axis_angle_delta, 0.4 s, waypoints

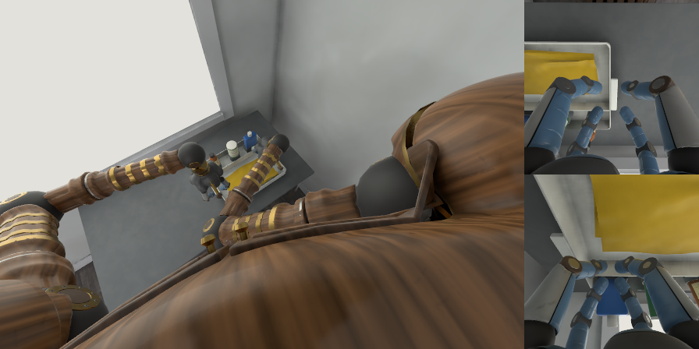R 578 -204 85, 45 11 -89, 43 84 33, 25, tips 0 -24 179, 22 -1 179, 0 21 179, -21 0 178. L 431 85 185, 0 0 -100, -86 50 0, 50, tips 0 35 179, 35 0 179, 0 -35 179, -35 0 179. Base. Camera 91 -19 942, 38 -15 -91, -36 -93 0

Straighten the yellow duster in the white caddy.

right position: -1.8 -4.7 6.0; rotation: -0.22 0.97 -0.01 8.8; gripper: 4.5; thumb: 0.0 -0.8 -0.1; index: 1.0 0.1 0.0; middle: 0.0 1.1 0.0; ring: -1.0 0.0 0.0
left position: 0.1 0.0 0.0; rotation: -0.65 -0.76 0.02 0.6; gripper: 5.0; thumb: 0.0 0.0 0.0; index: 0.0 0.0 0.0; middle: 0.0 0.0 0.0; ring: 0.0 0.0 0.0
base: 0.0 0.0 0.0
